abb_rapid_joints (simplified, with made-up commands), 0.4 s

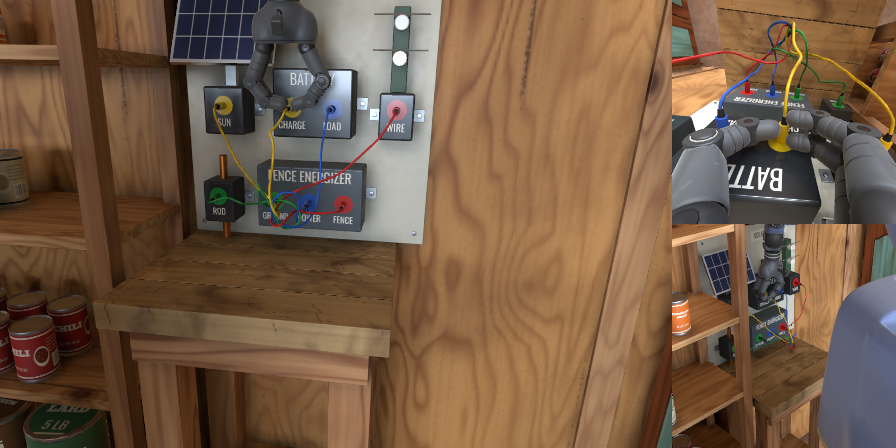R joints 113 14 -111 88 -71 16 50, 856 40 1048, 12 4 -99, -41 91 -1, 6, tips 0 -16 159, 15 11 159, -15 13 160. Torso joints 673. Camera 159 -465 1093, 83 48 -29, 50 -86 2
MoveAbsJ [112.9,14.1,-110.8,88.0,-71.2,16.2,49.8], v10, fine, tool0;
g_MoveTo 5.7;
Set_thumb [0.0,-15.7,158.5];
Set_index [15.2,11.4,158.9];
Set_middle [-15.2,13.4,159.8];
Set_torso [673.4];

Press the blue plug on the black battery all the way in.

MoveAbsJ [113.0,14.2,-110.7,88.2,-71.2,16.2,49.9], v10, fine, tool0;
g_MoveTo 24.8;
Set_thumb [0.0,-23.8,158.2];
Set_index [15.2,23.4,159.5];
Set_middle [-15.2,22.0,159.5];
